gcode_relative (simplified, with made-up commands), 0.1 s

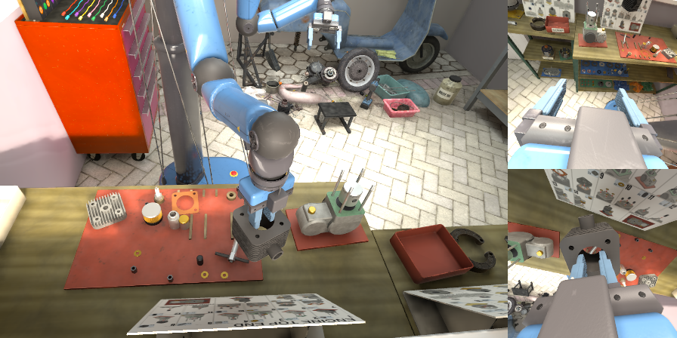R 511 -593 276, 1 0 -100, -53 -85 -1, 27. L 409 188 316, 33 -77 -55, -92 -39 0, 94. Base. Camera 612 -946 803, -24 65 -72, 90 43 8

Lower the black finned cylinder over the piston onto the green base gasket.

T1 G91 G1 X13.8 Y10.9 Z4.3 A0.4 B0.1 C4.1 S37.0
